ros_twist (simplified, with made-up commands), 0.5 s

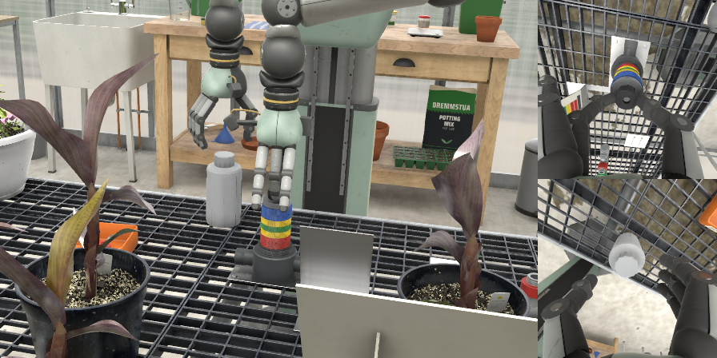R 354 -164 943, -1 0 -100, 59 -81 -1, 86, tips 0 -52 145, 23 51 147, 0 51 147, -23 51 147. L 551 -5 919, 0 1 -100, -100 -8 0, 23, tips 0 20 144, 23 -94 136, 0 -21 146, -23 -95 135. Base. Camera 1621 217 1337, -92 -20 -34, -23 97 4

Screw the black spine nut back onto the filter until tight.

right_twist: {linear: {x: 0.000, y: 0.000, z: 0.000}, angular: {x: 0.00, y: 0.00, z: 0.00}}
right_gripper: {position: 0.086}
right_thumb: {thumb_x: 0.000, thumb_y: 0.000, thumb_z: 0.000}
right_index: {index_x: 0.000, index_y: 0.000, index_z: 0.000}
right_middle: {middle_x: 0.000, middle_y: 0.000, middle_z: 0.000}
right_ring: {ring_x: 0.000, ring_y: 0.000, ring_z: 0.000}
left_twist: {linear: {x: 0.000, y: 0.000, z: -0.001}, angular: {x: 0.00, y: -0.01, z: -2.06}}
left_gripper: {position: 0.008}
left_thumb: {thumb_x: 0.000, thumb_y: 0.000, thumb_z: 0.000}
left_index: {index_x: 0.000, index_y: 0.011, index_z: 0.007}
left_middle: {middle_x: 0.000, middle_y: 0.000, middle_z: 0.000}
left_ring: {ring_x: 0.000, ring_y: 0.021, ring_z: 0.012}
cmd_vel: {linear: {x: 0.000, y: 0.000}, angular: {z: 0.000}}
